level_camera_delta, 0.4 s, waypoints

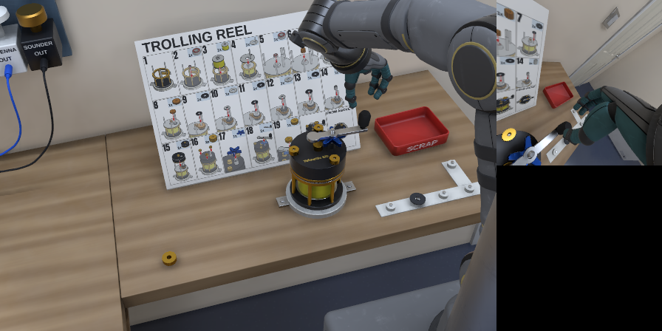R 167 617 779, 0 100 0, 83 0 56, 36, tips 12 15 104, 20 64 105, 5 64 105. Base. Camera 1658, -4 70 71, 100 6 0

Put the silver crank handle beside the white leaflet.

R503510494500530500501t500500500i500500500m500500500 B500500500
